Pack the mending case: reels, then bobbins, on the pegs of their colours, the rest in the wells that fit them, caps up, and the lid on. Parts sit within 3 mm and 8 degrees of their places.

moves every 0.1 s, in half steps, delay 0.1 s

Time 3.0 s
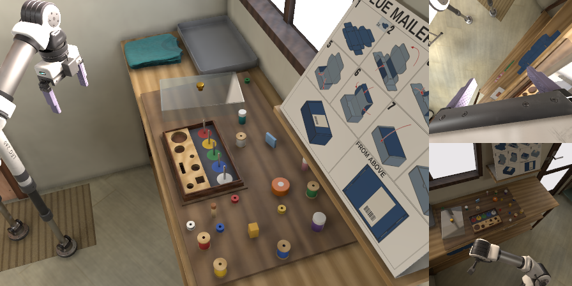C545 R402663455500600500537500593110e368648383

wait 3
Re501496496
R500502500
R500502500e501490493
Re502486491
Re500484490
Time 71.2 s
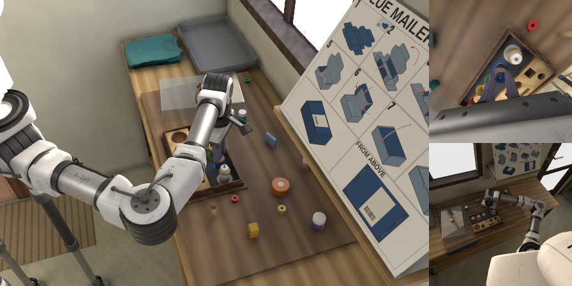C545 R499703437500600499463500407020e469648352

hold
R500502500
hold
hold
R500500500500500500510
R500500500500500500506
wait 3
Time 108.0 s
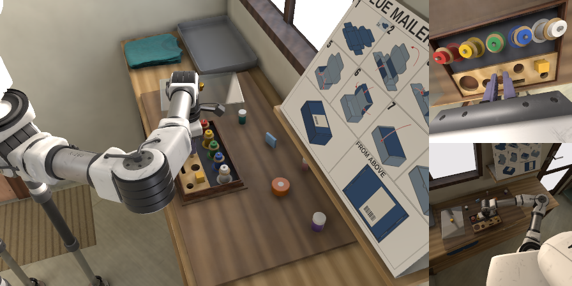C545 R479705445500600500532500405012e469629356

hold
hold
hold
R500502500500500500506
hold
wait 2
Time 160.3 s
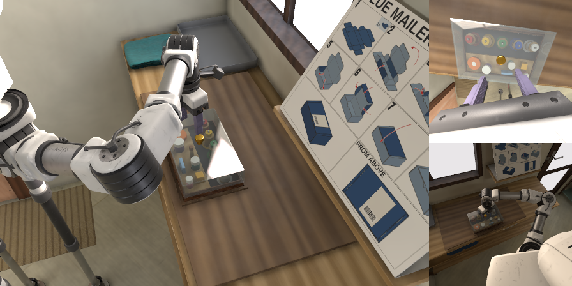C545 R479677443501600501562500421069e464618353

R469450488499500502500e487486490
R479466491e496502492
R488482496e502508497
R494492498e503506500
hold
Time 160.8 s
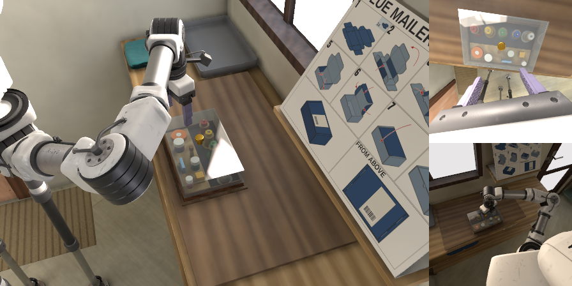C545 R473667440501600500562500421080e461615350

hold
hold
hold
hold
hold
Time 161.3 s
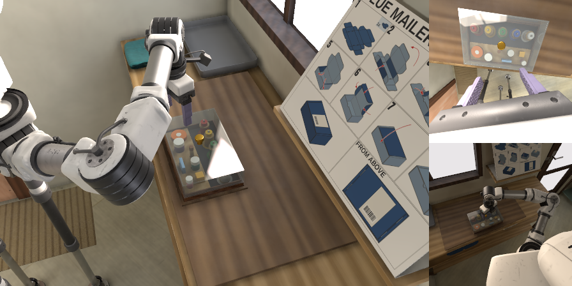C545 R473667440500600500562500421080e461615350

hold
hold
hold
hold
hold
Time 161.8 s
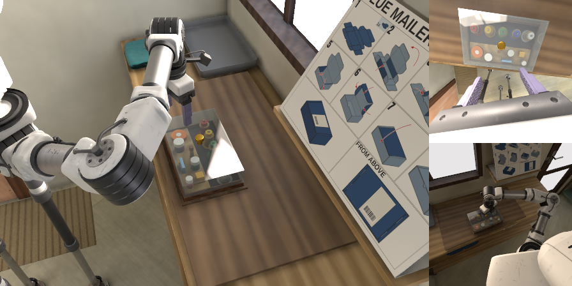C545 R473667440500600500562500421080e461615350

done
